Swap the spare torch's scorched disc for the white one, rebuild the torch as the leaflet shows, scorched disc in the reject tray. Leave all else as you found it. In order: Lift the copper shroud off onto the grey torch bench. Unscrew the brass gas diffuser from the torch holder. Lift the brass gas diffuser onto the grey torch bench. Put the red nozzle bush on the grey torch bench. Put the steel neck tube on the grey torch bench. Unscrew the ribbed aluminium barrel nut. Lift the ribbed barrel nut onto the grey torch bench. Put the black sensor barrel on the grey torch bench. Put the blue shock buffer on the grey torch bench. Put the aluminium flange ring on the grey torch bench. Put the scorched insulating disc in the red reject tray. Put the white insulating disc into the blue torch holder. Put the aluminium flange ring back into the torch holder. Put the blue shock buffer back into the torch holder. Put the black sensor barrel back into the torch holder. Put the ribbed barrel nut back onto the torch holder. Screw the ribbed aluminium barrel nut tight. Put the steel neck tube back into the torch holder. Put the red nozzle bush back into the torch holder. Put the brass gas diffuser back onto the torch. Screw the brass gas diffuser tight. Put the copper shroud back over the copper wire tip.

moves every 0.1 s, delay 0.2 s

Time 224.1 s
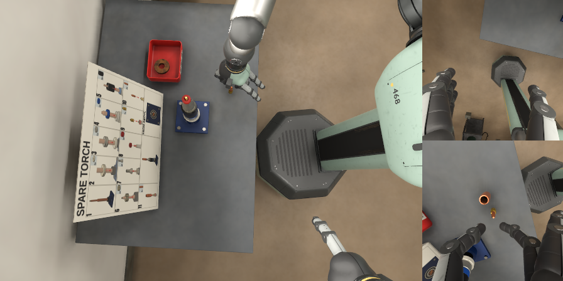C582 R518696327500600500594500467025t500478645i523601631m500520647r477602629e544587385 L560633206501600500491500600126t500576645i523426647m500426647r477426647e610559151

R501499500
hold
hold
R501506500
R501514500
R501525500e494523500
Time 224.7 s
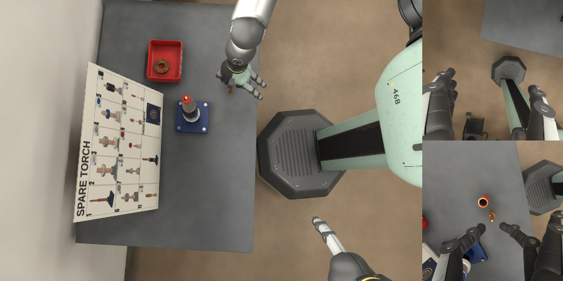C582 R518698327500600500595500468025t500478645i523601631m500520647r477602629e543588385 L560633205501600500491500600126t500576645i523426647m500426647r477426647e610559151

R501533500t500503500i500502498m500498500e493530499
R501530500499500500500t500506500m500494500e495525499
R501519499e498518501
R502508500t500506500m500494500e499510500
Rt500501500m500494500e500504501
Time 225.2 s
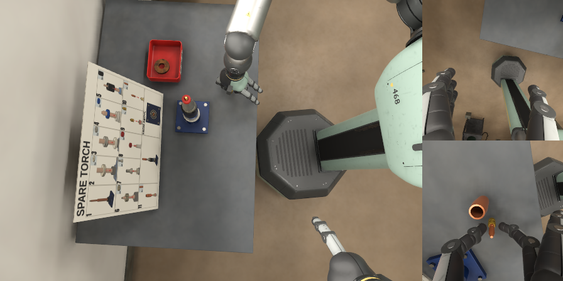C582 R518712327500600500595500468017t500482645i523600631m500516647r477602629e541600384 L560633205501600500491500600126t500576645i523426647m500426647r477426647e610559151

Rm500494500
Rt500504499i500502498m500495498r500500501
Rt500508497i500499500m500492496r500497503
Rt500511496i500496503m500488494r500494505
Ri500494505r500494505
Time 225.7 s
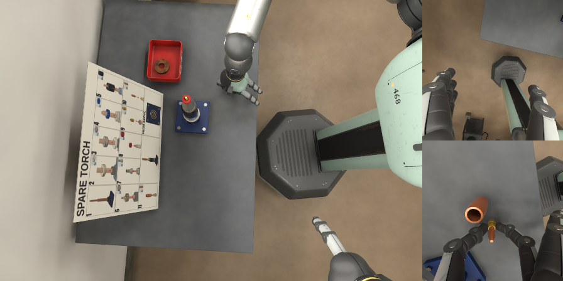C582 R519712327500600500595500468012t500484645i523599632m500513647r477602630e541601385 L560633205501600500491500600126t500576645i523426647m500426647r477426647e610559151

Rt500510496i500495504m500487494r500494505
Ri500496502r500494505
Ri500497502r500493505
R501498500t500509497m500487495r500493505
R500493500t500508497i500495503m500488495r500494504
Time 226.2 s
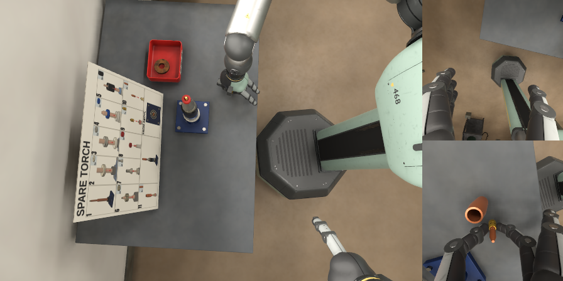C582 R519712327500600500595500468010t500485645i523590639m500513647r477593637e541601385 L560633205501600500491500600126t500576645i523426647m500426647r477426647e610559151

R500485500i500496503r500494504
R500472500500499500500
R498460498i500498501m500489496
R491454494501497500500i500502499r500499500
R483454489501494500500t500507498
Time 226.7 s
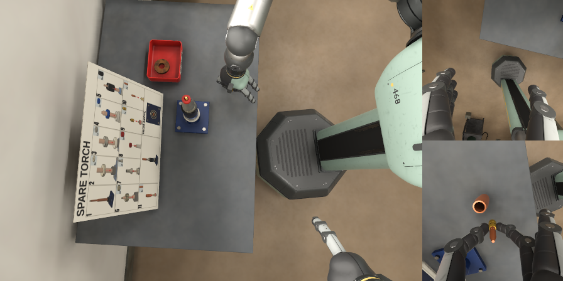C582 R518701326500600499595500469011t500485645i523586642m500513647r477585642e543595386 L560633205501600500491500600126t500576645i523426647m500426647r477426647e610559151

R476455484500491500500i500500499e496473482
R474458482500490499500i500500499r500497501e494474476
R473460481500490499500i500499500r500496502e494475474
R473459481500490500500i500495503r500495502e496469469
R474460481500490500500i500493504r500496502e498470468
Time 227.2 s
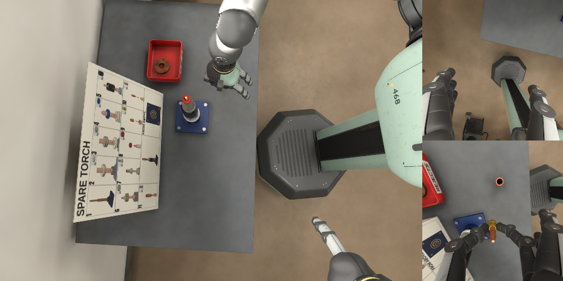C582 R505677318501600500599499485011t500485645i523586641m500513647r477582643e541581377 L560633205501600500491500600126t500576645i523426647m500426647r477426647e610559151

R474460482500490500500e497477468
R473460482500491500500e498479466
R472460481500490501500e501474460
R475465483500491501500e503477461
R480472486500493500500
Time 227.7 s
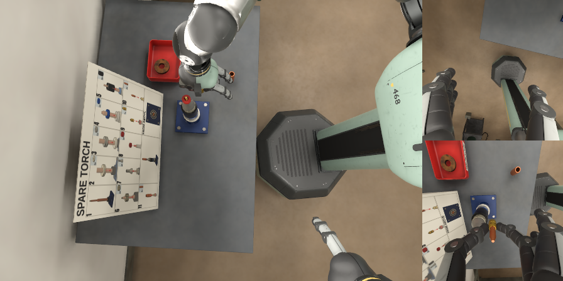C582 R490655307501600500600499504011t500485645i523580645m500513647r477578645e541565358 L560633205501600500491500600126t500576645i523426647m500426647r477426647e610559151

R486484491500495500500
R493496496500497501500
R497500500
R500500501
hold
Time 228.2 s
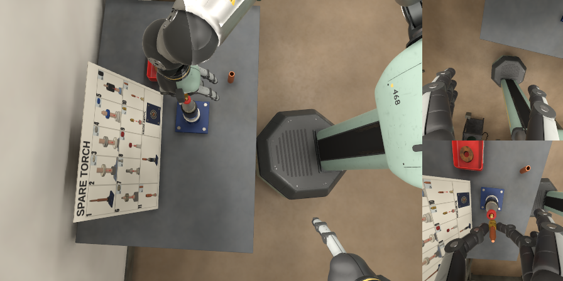C582 R483648302500600500599500512011t500485645i523580645m500513647r477578645e541562348 L560633205501600500491500600126t500576645i523426647m500426647r477426647e610559151

hold
hold
hold
hold
R501503501
R501507501
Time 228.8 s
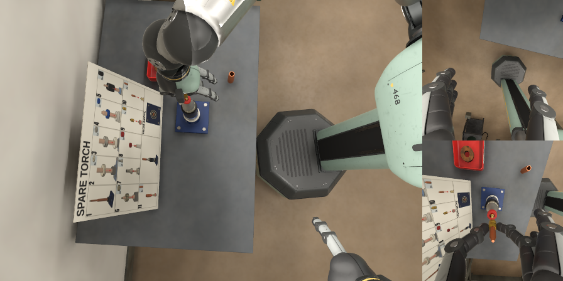C582 R483648302500600500599500512011t500485645i523580645m500513647r477578645e541562348 L560633205501600500491500600126t500576645i523426647m500426647r477426647e610559151

R501509502
R501510502
R501509501
R501508501
R501506501500499500500
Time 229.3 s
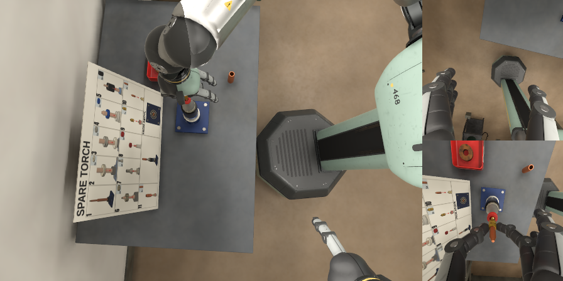C582 R482653302500600500599500512011t500485645i523580645m500513647r477578645e540565349 L560633205501600500491500600126t500576645i523426647m500426647r477426647e610559151

R502504501
R502502501
hold
hold
hold
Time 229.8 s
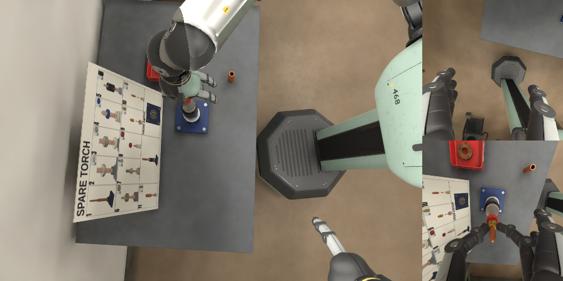C582 R483655303500600500599500513011t500485645i523580645m500513647r477578645e539566349 L560633205501600500491500600126t500576645i523426647m500426647r477426647e610559151

R501500501
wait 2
R501500501500522500500
R501500500500544500500
R501500501500552501500e497506501
R501500501500551501500e500500499
R502500500500551500500e500500498
R502500500500552500500e499500497
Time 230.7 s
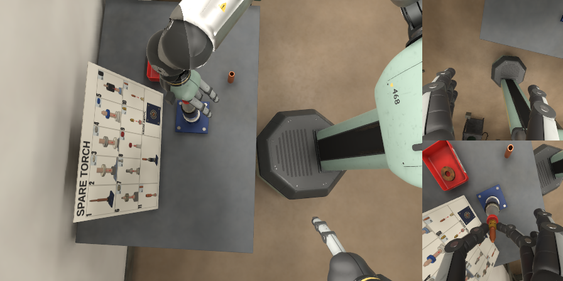C582 R482655303500600500583500445011t500485645i523580645m500513647r477578645e538568350 L560633205501600500491500600126t500576645i523426647m500426647r477426647e610559151

R501500500500552500500e499501498
R502500500500551500500e499502498
R502500500500552500500e498503499
R502500500501551500500e499501498
R502500500501551501500e499501498
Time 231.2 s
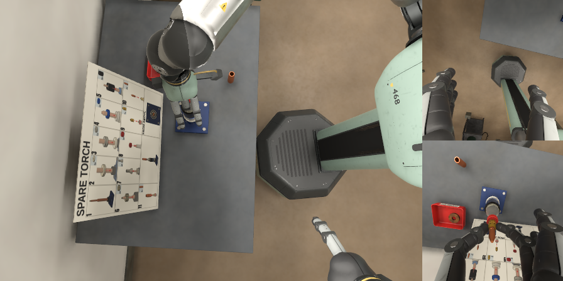C582 R482655303500600500499500400011t500485645i523580645m500513647r477578645e538568350 L560633205501600500491500600126t500576645i523426647m500426647r477426647e610559151

R502500500500552501500e500500498
R502500500500550500500
R502500500500551500500e498503497
R501500500500552500500e500499497
R502500500500552501500t500506498m500493497r500499500e499501498
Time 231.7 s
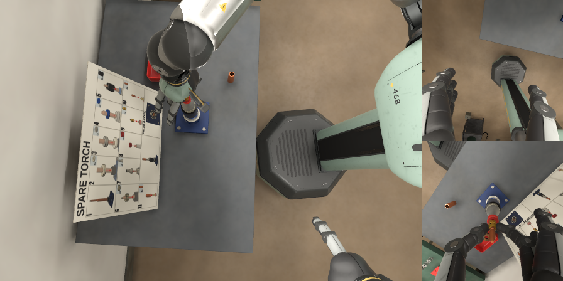C582 R482655303500600500417500444011t500485645i523580645m500513647r477578645e538568350 L560633205501600500491500600126t500576645i523426647m500426647r477426647e610559151

R502500500500552501500t500502499m500497499r500499500
R501500499500548500500t500499500m500499500r500501500
R501500500500530500500m500500499r500501500
R501500501500506500500t500499500m500500499
R501499501500478500500t500499500m500501500e502494495
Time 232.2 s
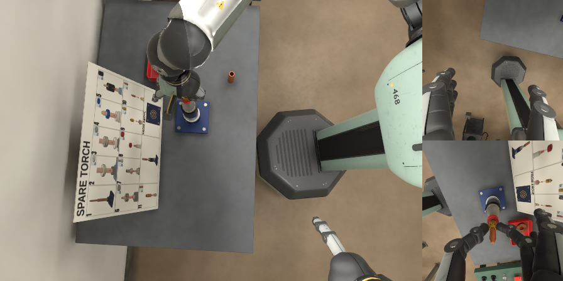C582 R482656302500600500403500525013t500484645i523580645m500514647r477579645e537571351 L560633205501600500491500600126t500576645i523426647m500426647r477426647e610559151

R501499501500456500500t500496500m500503500
R501499501500448500500t500495499m500504500
R501499501499446500500t500496500i500503499m500503500r500503499e505488493
R501499501499445500500t500499500i500513493r500513493
R501499501499445500500i500513492r500514492
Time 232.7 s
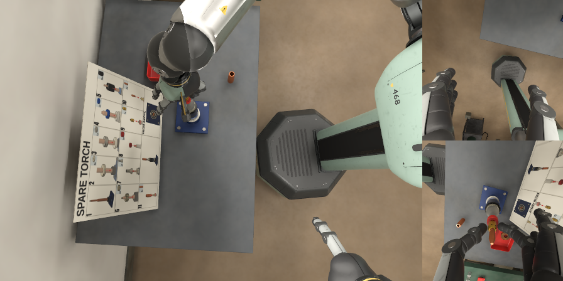C582 R482656302500600500412500453021t500480645i523580644m500518647r477579645e539566349 L560633205501600500491500600126t500576645i523426647m500426647r477426647e610559151

R501499501500445500500t500501500i500510493r500512492e501497495
R502499501500446500500i500511491r500509493e498502497
R502500501500446499500i500512490r500509493e498503498
R501500501500446499500r500509493
R501499500499446500500e499501498
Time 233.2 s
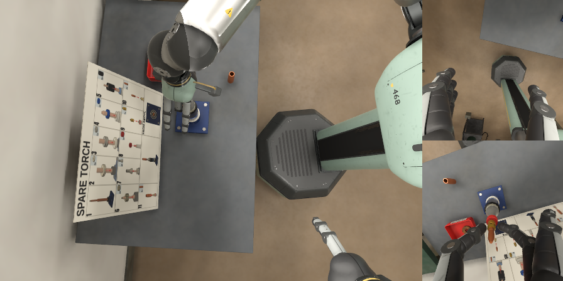C582 R483656302500600500496500400021t500480645i523595636m500518647r477596634e540564348 L560633205501600500491500600126t500576645i523426647m500426647r477426647e610559151

R502499501499445500500e498504501
R502500502500445500500e499502499
R502500502500445500500e499501498
R501499501500447500500e498503499
R501499501500445499500
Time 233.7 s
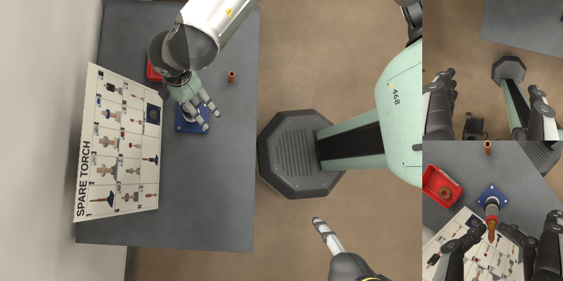C582 R483656302500600500583500445021t500480645i523598633m500518647r477603629e541564348 L560633205501600500491500600126t500576645i523426647m500426647r477426647e610559151

R501499501499447499500e499501497
R501499501499445500500e499501499
R501499502500446500500e499501499
R501499502500446500500e498503499
R501500501499446500500
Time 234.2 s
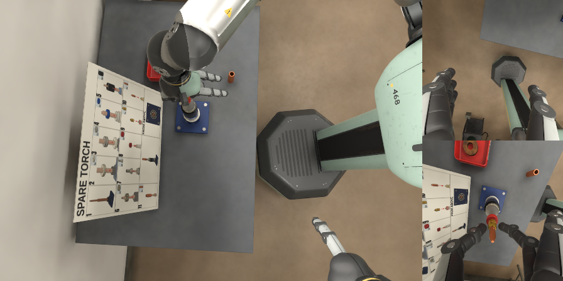C582 R483655302500600500590500544021t500480645i523598633m500518647r477603629e541563348 L560633205501600500491500600126t500576645i523426647m500426647r477426647e610559151

R501500501499447500500e500500498
R501499501500446500500e498504499
R501499501500445500500
R501499501500445499500e499501497
R501499501499447500500t500503500m500498500e496505500
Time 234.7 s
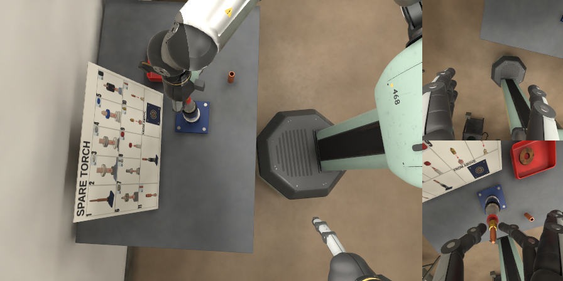C582 R483656303500600500507500600021t500480645i523598633m500518647r477603629e541563347 L560633205501600500491500600126t500576645i523426647m500426647r477426647e610559151

R500500501499446500500t500506500m500495500
R500500501500449500500
R501498501500468500500t500506500m500495500
R502498501500490500500t500501499m500495500
Rt500503498m500496498
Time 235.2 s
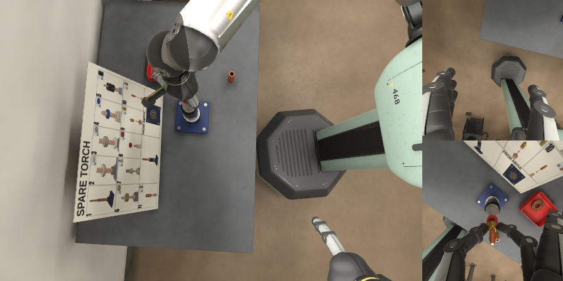C582 R482656302500600500428500569013t500484646i523598633m500515647r477603629e542561346 L560633205501600500491500600126t500576645i523426647m500426647r477426647e610559151

Rt500506497i500502498m500491496r500498502
Rt500508497i500498501m500489495r500493506
R501499501i500495504m500490496r500492506
R501499501500504500500t500508497i500496503m500489495r500492506
R501499501500523500500t500511496i500497502m500485493r500494505
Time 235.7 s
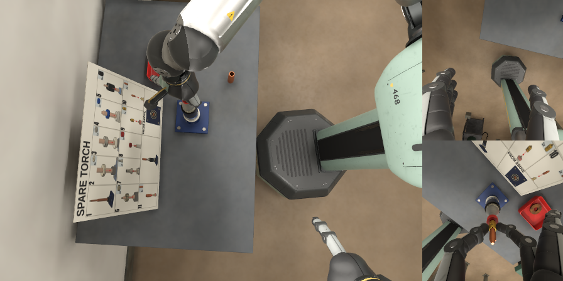C582 R482656302500600500427500568011t500485645i523593637m500513646r477597634e542561346 L560633205501600500491500600126t500576645i523426647m500426647r477426647e610559151

R501499501500544500500m500484493r500493504
R502499501500552500500i500499500r500493504
R502499501500555501500r500493504
R502499501500554501500i500502499r500493504
R502499501500554500500r500493504e496507501
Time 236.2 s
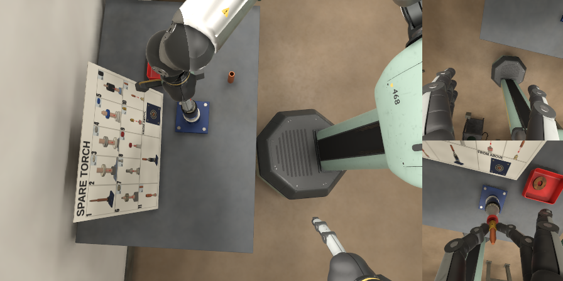C582 R482656303500600500494500600010t500486645i523586642m500513646r477587640e539566349 L560633205501600500491500600126t500576645i523426647m500426647r477426647e610559151

R503499501501555500500e498503498
R503499500501555500500r500496502e499501497
R502499500500554500500e500500497
R503499500500554500500e499502498
R503499499501554501500r500498501e499501497
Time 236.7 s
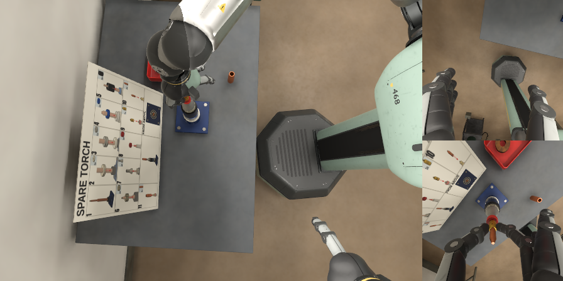C582 R482656303500600500583500556010t500486645i523588641m500513646r477580644e538568350 L560633205501600500491500600126t500576645i523426647m500426647r477426647e610559151

R502499499501555500500e499501497
R502499499500554500500e499501497
R502499499500554501500e500500498
R502499499500554501500e499502498
R501499499500554500500e499501496
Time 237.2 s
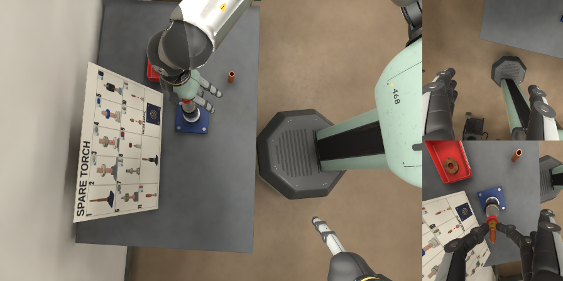C582 R483656303500600500590500457010t500485645i523588641m500513646r477578645e538568350 L560633205501600500491500600126t500576645i523426647m500426647r477426647e610559151

R501499499500554500500e498501496
R501499499500554500500e499501497
R501499499500554501500e499501497
R500499499500554501500e498502497
R500499499500555500500e499501497
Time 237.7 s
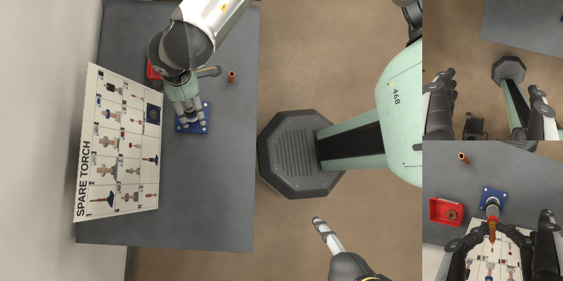C582 R483656303500600500510500401010t500485645i523588641m500513646r477578645e538568350 L560633205501600500491500600126t500576645i523426647m500426647r477426647e610559151

R500499500500553500500e499501497
R500499500500553501500e499501497
R500499500500555501500e499501498
R500499500500554501500e498502498
R500499500500554501500t500508497m500489496
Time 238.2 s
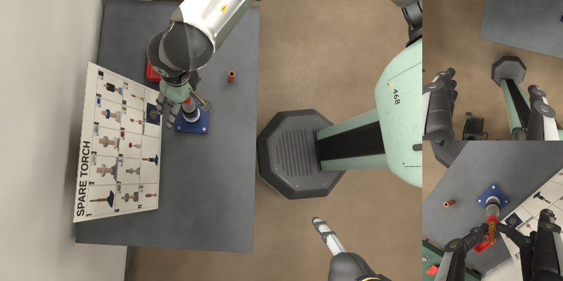C582 R482656302500600500419500441010t500485645i523588641m500513646r477578645e538568350 L560633205501600500491500600126t500576645i523426647m500426647r477426647e610559151

R500499501500554500500t500503499m500496499e498505499
R501499501500551500500t500499500i500501500m500501500
R501499501501532501500
R501499501500507500500t500499500e499500498
R501499501500479500500t500499500m500500499
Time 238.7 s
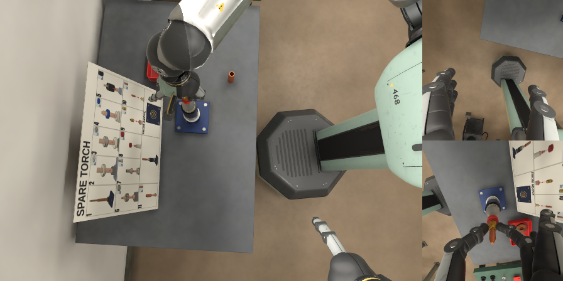C582 R482656302500600500403500525014t500484645i523588641m500515647r477578645e537571351 L560633205501600500491500600126t500576645i523426647m500426647r477426647e610559151

R501499501499456500500t500497500i500499501m500503500
R501500501499446500500t500497500e505489493
R501499500500446500500i500499501
R502499500500445500500m500501500
R502499501499445500500i500507495r500512493
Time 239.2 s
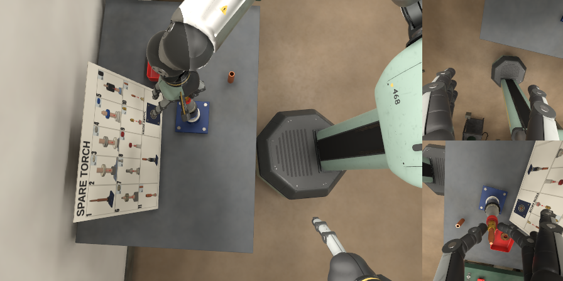C582 R482656302500600500411500453019t500480646i523588641m500517646r477578645e540565348 L560633205501600500491500600126t500576645i523426647m500426647r477426647e610559151

R501499501499445500500i500506496m500501500r500514492e500499498
R501500501500445499500t500500499i500511491r500514492e497505498
R501500501500446499500i500508494r500513491e498504498
R502500501500447500500i500507494r500511492e499501498
R502499501500446500500i500507494r500509493e500500499
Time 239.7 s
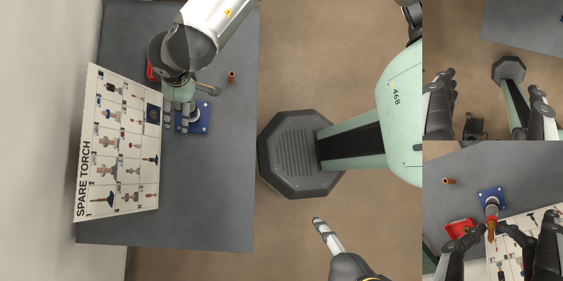C582 R482656302500600500496500400020t500480645i523595636m500518647r477593637e540564348 L560633205501600500491500600126t500576645i523426647m500426647r477426647e610559151

R502499501499445500500i500506494e499501499
R502499501499446500500i500504496r500502498e499502499
R501499502500445500500i500504496
R501499502500445500500i500502498e499501497
R501499501500446500500i500505496r500502498e497504499
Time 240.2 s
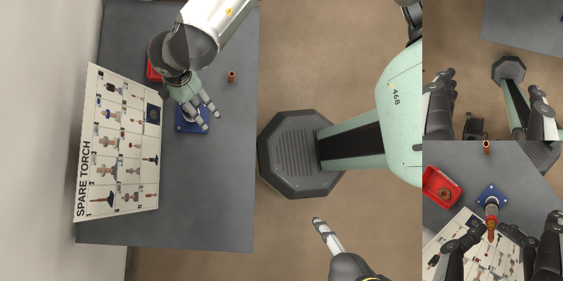C582 R483656302500600500584500445020t500480645i523598633m500518647r477601631e541563348 L560633205501600500491500600126t500576645i523426647m500426647r477426647e610560151

R501500501500446499500r500503497
R501500502500446499500e499501497
R501499501499445500500e497504501
R501499501499447500500r500504497e499501500
R501499502500447500500e499501498
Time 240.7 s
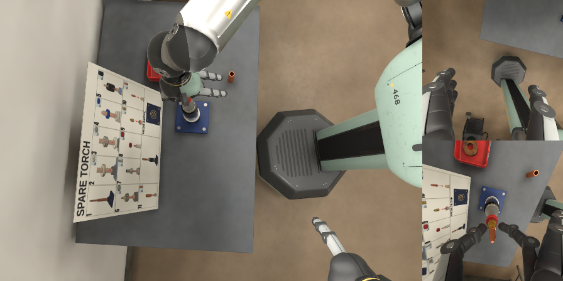C582 R483656302500600500589500545020t500480645i523601630m500518647r477600631e540564348 L560633205501600500491500600126t500576645i523426647m500426647r477426647e610559151

R501499502500446500500r500502498e498503499
R501500501499446499500
R501500501499446499500e500501497
R501499501500445500500e498504499
R500499501499445500500t500501500m500498500
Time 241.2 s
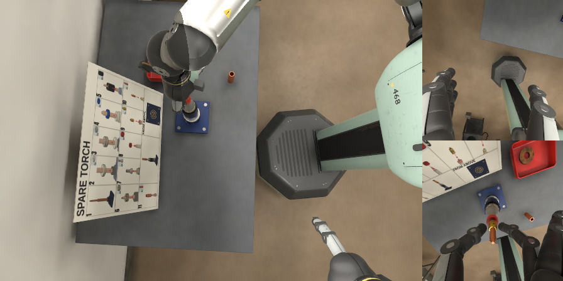C582 R483656303501600500509500600020t500480645i523602630m500518647r477603629e541563347 L560633205501600500491500600126t500576645i523426647m500426647r477426647e610559151

R501499501499445500500t500504500m500495500
R501499501500449500500
R501499501500469500500t500504500m500495500
R501499500500490500500t500504500m500495500
Rt500501500m500498499
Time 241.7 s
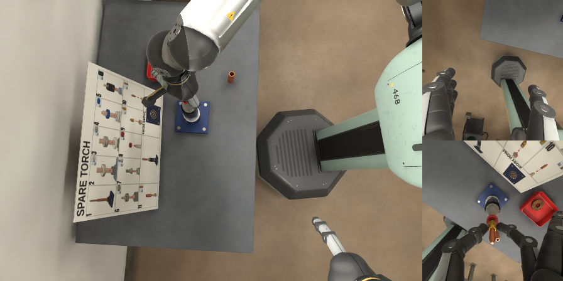C582 R482656303500600501428500569014t500483645i523602630m500514647r477603629e542560345 L560633205501600500491500600126t500576645i523426647m500426647r477426647e610559151

Rt500504498i500499500m500492496r500498502
Rt500507497i500497503m500486494r500494505
Rt500510496i500493505m500483493
R501499501499504500500i500493505r500494505
R502499501500523500500i500494505r500494505
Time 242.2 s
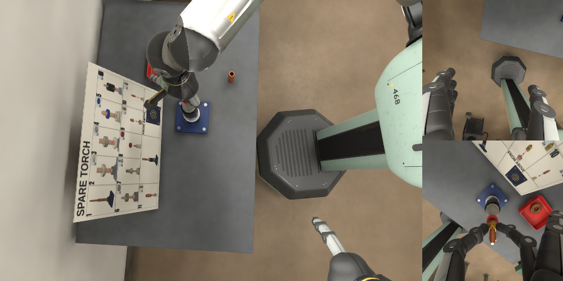C582 R482656303500600501427500568011t500484644i523597634m500513646r477598633e542560345 L560633205501600500491500600126t500576645i523426647m500426647r477426647e610559151

R502499501500543501500i500493504r500494505
R502499501500552501500i500493504r500493505
R502499501500555500500i500493504
R502499500501554500500i500493504
R502499500501554500500i500493504r500497502
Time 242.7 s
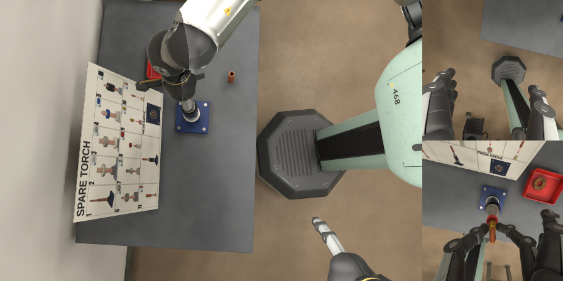C582 R482656303500600500494500600011t500485644i523587640m500513646r477590640e540565349 L560633205501600500491500600126t500576645i523426647m500426647r477426647e610559151

R502499500500554500500e497507501
R502499500500554501500i500496502r500497502e499501499
R502499500501554501500i500497501r500499500e499501498
R502499499500555500500e499501497
R502499499500554500500e499502498
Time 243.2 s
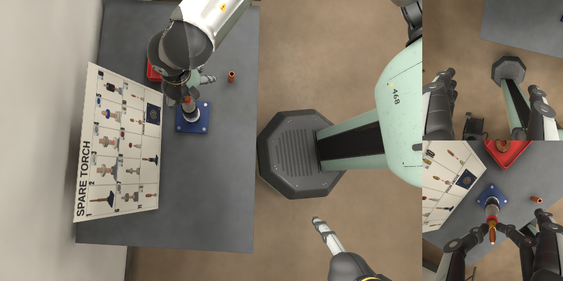C582 R482656303500600500583500556011t500485644i523579645m500513646r477586642e538568350 L560633205501600500491500600126t500576645i523426647m500426647r477426647e610559151

R502499499500555500500i500499500r500496502e499501498
R502499499500553501500e499500497
R502499499501553501500r500495503e499502497
R501499499500555500500e499501496
R501499499500554500500e499501497
